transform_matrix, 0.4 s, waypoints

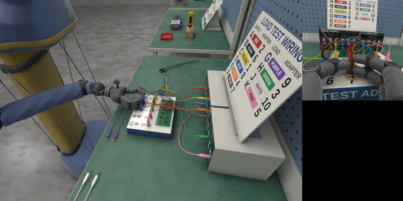R 557 -261 874, 95 -30 -7, -30 -95 0, 6, tips 0 -17 159, 15 10 160, -15 11 161. Base. Camera 640 -906 1416, -5 76 -65, 100 2 -5
matrix: 0.065 -0.297 0.953 0.557 -0.019 -0.955 -0.296 -0.261 0.998 0.001 -0.067 0.874; gripper: 0.006; thumb: 0.000 -0.017 0.159; index: 0.015 0.010 0.160; middle: -0.015 0.011 0.161
base: 0.000 0.000 0.000

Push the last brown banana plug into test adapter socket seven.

matrix: 0.061 -0.298 0.953 0.558 -0.017 -0.955 -0.297 -0.261 0.998 0.002 -0.063 0.874; gripper: 0.000; thumb: 0.000 -0.013 0.157; index: 0.015 0.008 0.159; middle: -0.015 0.008 0.159
